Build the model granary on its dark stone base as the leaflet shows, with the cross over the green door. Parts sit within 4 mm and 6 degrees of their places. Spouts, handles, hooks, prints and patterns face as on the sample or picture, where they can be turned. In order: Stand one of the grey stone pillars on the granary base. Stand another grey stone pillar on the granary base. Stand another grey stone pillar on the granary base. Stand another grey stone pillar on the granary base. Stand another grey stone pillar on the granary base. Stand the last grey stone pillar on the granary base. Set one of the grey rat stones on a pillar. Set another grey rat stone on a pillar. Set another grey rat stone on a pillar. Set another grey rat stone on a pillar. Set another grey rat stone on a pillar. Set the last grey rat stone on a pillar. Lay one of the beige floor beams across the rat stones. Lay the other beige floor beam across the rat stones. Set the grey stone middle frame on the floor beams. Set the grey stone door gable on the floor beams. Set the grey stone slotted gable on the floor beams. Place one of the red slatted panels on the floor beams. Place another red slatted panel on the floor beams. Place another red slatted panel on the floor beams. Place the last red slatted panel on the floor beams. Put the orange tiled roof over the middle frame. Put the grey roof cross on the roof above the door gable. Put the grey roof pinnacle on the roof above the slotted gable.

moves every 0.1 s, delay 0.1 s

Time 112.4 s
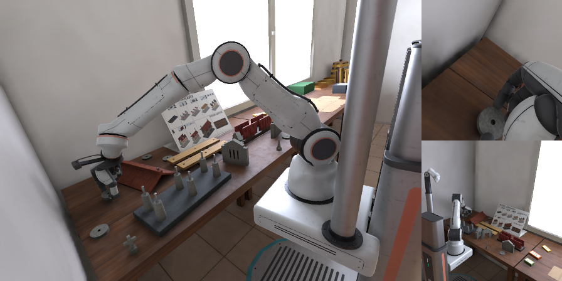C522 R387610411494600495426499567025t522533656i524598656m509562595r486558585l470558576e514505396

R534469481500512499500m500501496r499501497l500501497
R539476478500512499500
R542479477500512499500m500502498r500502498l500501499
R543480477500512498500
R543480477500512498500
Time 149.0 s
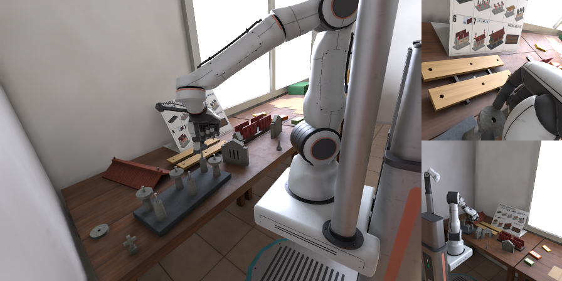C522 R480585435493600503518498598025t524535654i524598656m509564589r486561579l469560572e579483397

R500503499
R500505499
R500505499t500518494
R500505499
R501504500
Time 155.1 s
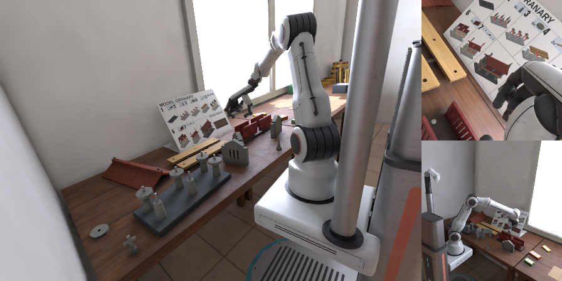C522 R531588535497600492404499526032t522530658i523603660m509562605r486557593l470555584e571491435

R520503540501483500500
R518507536501484500500
R516512532500485499500
R514518528500487499500
R512528525500488500500
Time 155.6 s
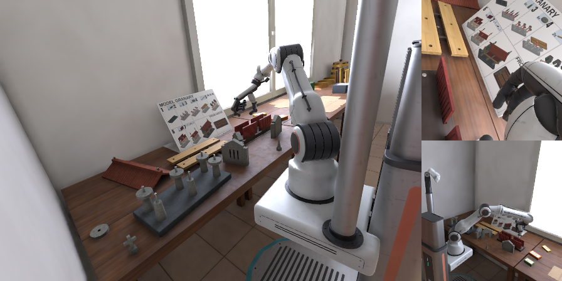C522 R542592555499600492400499495032t522530658i523603660m509562605r486557593l470555584e574512463

R510537519500490500500
R505537511501493499500
R501528504501497499500
R499513500
R500503499
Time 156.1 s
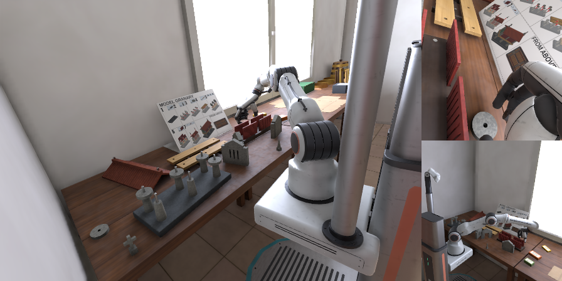C522 R545610563500600491402499482032t522530658i523603660m509562606r486557593l470555584e575533477

hold
hold
hold
hold
R500498498
R500498497
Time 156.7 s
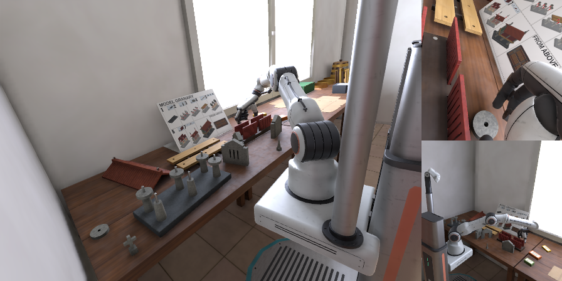C522 R545610563500600492402499482032t522530658i523603660m509562606r486557593l470555584e575532477

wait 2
R500499499
hold
R499502499
R499509499
R499514499
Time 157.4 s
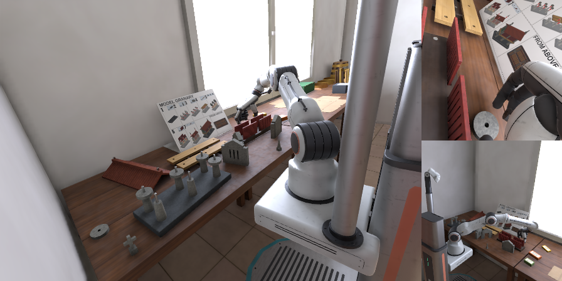C522 R545611563500600492402499482032t522530658i523603660m509562606r486557593l470555584e575532477

R500513499
R500507498
hold
Rt501500501
R500500499
hold
R500501499t502505497i501495496
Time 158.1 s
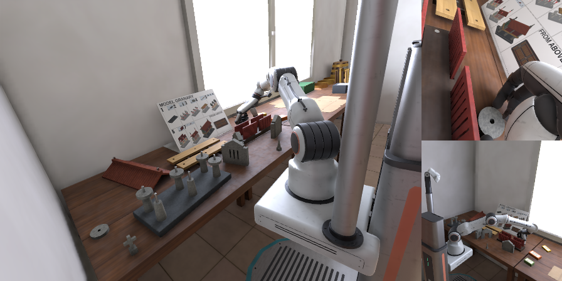C522 R545615563501600492402499482031t522530658i523603660m509562606r486557593l470555584e575533477

R500503498
R500503498t501502498i500500499
Rt500506500i500495500m500500498r500500499l501500499
R500501499t501513499i502487498m500499495r500500496l501501496
Rt501520496i503481495
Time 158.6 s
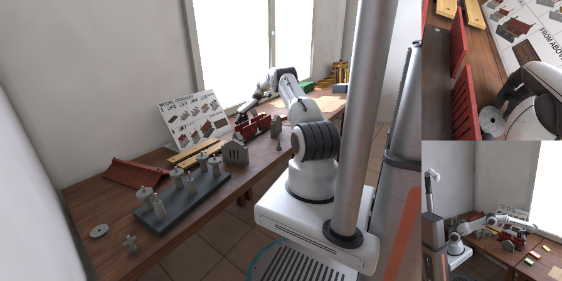C522 R545616563500600492402499482028t523532656i523601658m509562604r486557593l470555583e575533477

Rm500500495r500500496l501501496
Rt501518494i503482493m500500495r500500496l501501497
R500497498r500500496l500501497
R500488498m500500496r500501496l500500497
R499473498m500500496r499501496l500501497
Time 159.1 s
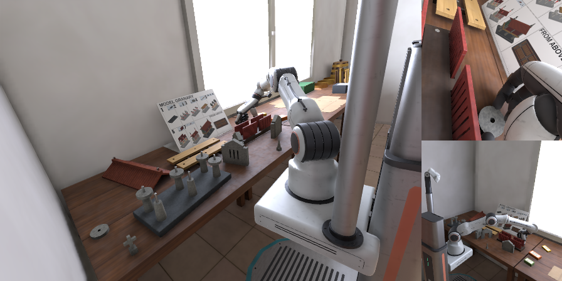C522 R545615562501600492402499482026t523533656i523600658m509561596r486557586l470557577e575533477

R499458498
R498452493500499500500m500500496r499501497l500501497
R495451486500498500500
R489457475500498500500m500501497r500502498l500501498
R484467463500497500500
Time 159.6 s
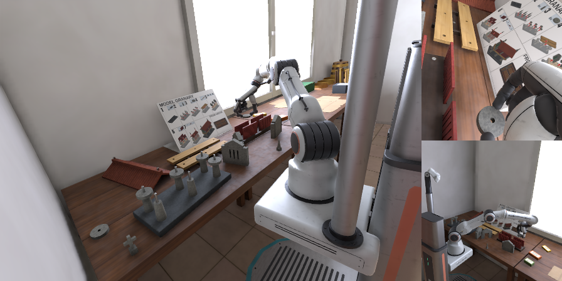C522 R543593559500600493402499481026t522533656i523600658m509562591r486558581l469558573e574525473

R481479455499497500500m500502499r500502498
R480489452499496500500
R479496450499496500500
R479497450499496500500
R478497450499496500500
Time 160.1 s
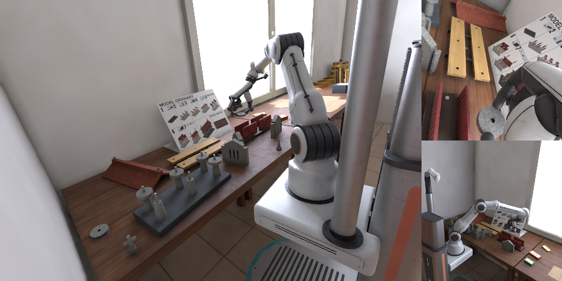C522 R532585534501600493403499474027t522533656i523600658m509564589r486560580l469559572e570503453

R478498450499496500500
R479498450499496500500
R479498450498497501500
R479498451498497501500
R479498451499496500500
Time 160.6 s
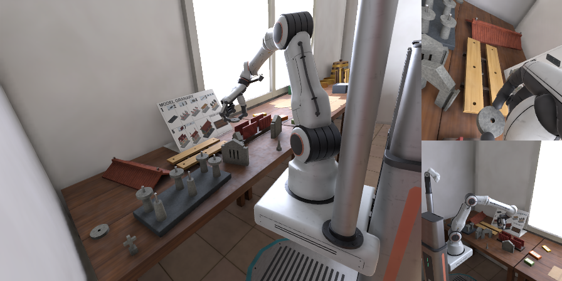C522 R520584507501600493405499468027t522533656i523600658m509564589r486560580l469559572e567490432

R479497450499496500500
R478497450499496501500
R479498451499496501500
R479498451499496500500
R479498451499497500500
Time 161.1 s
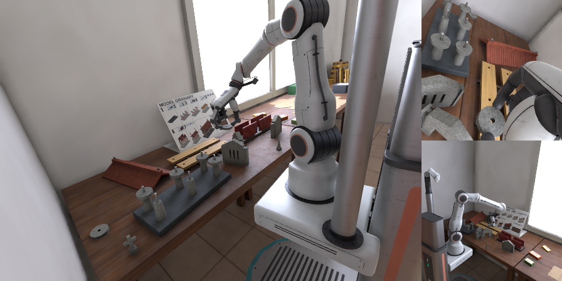C522 R508583481503600493408500461027t522533656i523600658m509564589r486560580l469559572e568485413

R479498451499497501500
R479498450499496501500
R479497452498496501500t503518494r499501499
R479497452498496501500
R479498452499497501500
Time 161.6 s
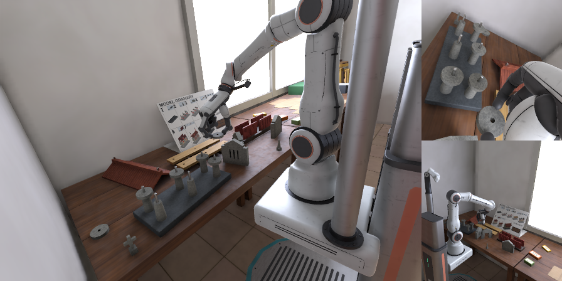C522 R496582454504600493411500454027t523533656i523600658m509564589r486560579l469559572e573483398

R478498451499497501500
R479498452499496501500
R479497451499496501500
R479497451499497502500
R479497452499497502500
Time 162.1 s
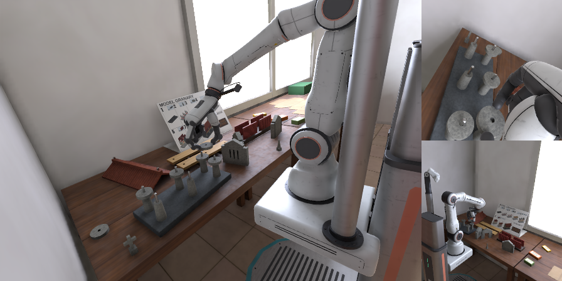C522 R484581427505600494415501448027t523533656i523600658m509564589r485561579l469559572e581484390

R479498451499497501500
R478499451498497501500
R479500453498498502500
R483504462
R489510475
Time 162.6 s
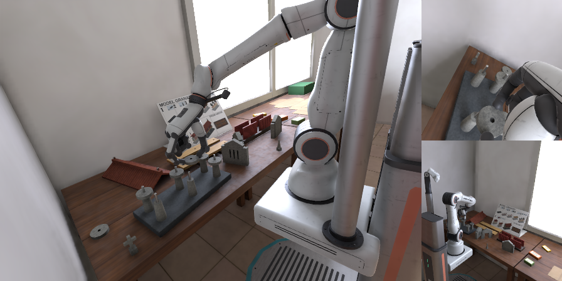C522 R473581401505600494417501444027t523533656i523600658m509564589r485561579l469559572e585484392

R495511488
R498506496
R500501500499500501500
hold
hold
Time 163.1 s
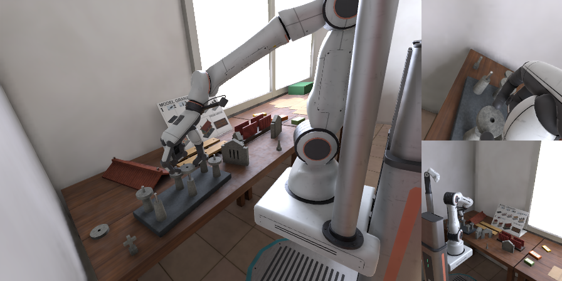C522 R470585396504600493417499444027t523533656i523600658m509564589r485561579l469559572e584484394

hold
hold
R501500502
R501501502
hold
hold
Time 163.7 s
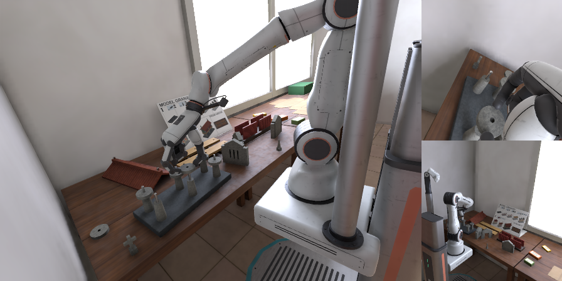C522 R470585397504600493417499444027t523533656i523600658m509564589r485561579l469559572e583484394

hold
R501500501
R501502502
R501503502
R501504501
R501504500
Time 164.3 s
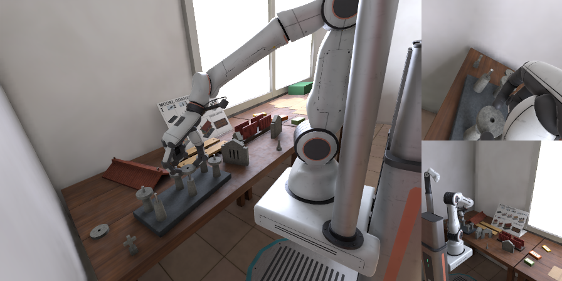C522 R470587397504600493417499444027t523533656i523600658m509564589r485561579l469559572e583484394

R501504500
R501504500
R500505500
R500505501
R501504501
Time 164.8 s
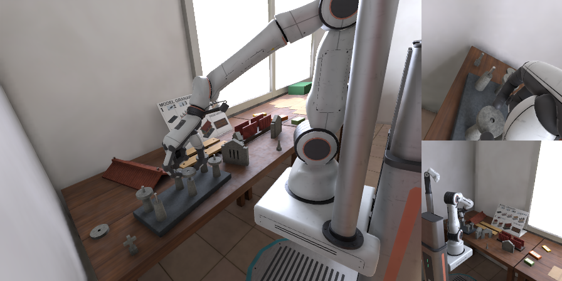C522 R470590397504600493417499444027t523533656i523600658m509564589r485561579l469559572e582484394

R501504500
R501505500
R501504500
R501504501
R500504501
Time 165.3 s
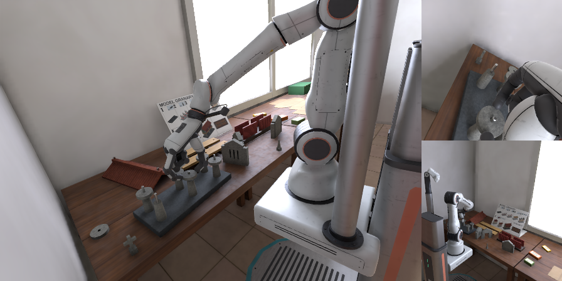C522 R471592397504600493417499444027t523533656i523600658m509564589r485561579l469559572e580483395

R500505501
R501504500
R501504500
R501503500
hold
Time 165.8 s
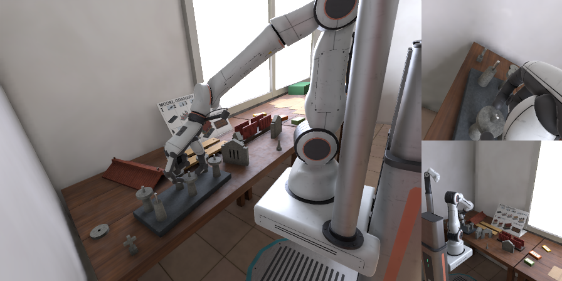C522 R470595397504600493417499444027t523533656i523600658m509564589r485561579l469559572e579483395

hold
R501500501t501514496i502487495
R500501501t500505499i500495499
R500501500t500500501i500500501
Rt500500501i500500502
Rt500500501
hold
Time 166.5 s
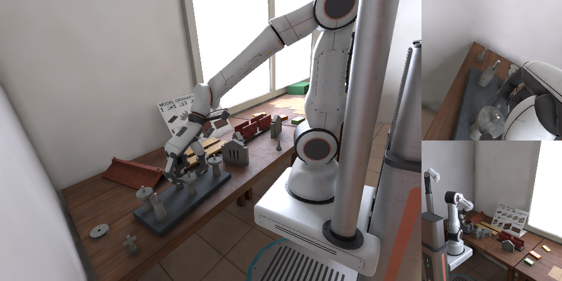C522 R470595397504600493417499444030t523531657i523602660m509564589r485561579l469559572e579483395

Rt500501501
R501498500
R501490500
R499480500t500502500i500498500r501500500l499500500
R492469497500503500500
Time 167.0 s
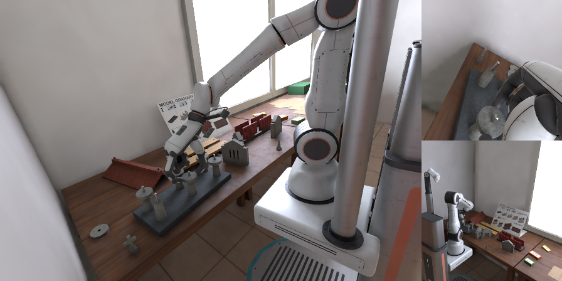C522 R470593397504600493417499444031t523531659i523602660m509564589r485561579l469559572e580483395

R483465493500508500500
R471474488499513499500t499503500
R461487484499516499500t500503500r499500500l501500500
R457496482499517500500i501497499
R456499481499517501500
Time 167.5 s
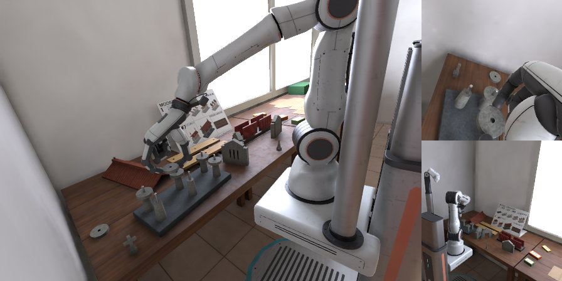C522 R456581391504600492407501462030t523531659i523602661m509564589r486561579l468559572e579483396

R456500481499517502500t500503499
R456501481499517502500
R457500481499517502500t500504498
R458500482499517502500i500497499
R458500482499517502500
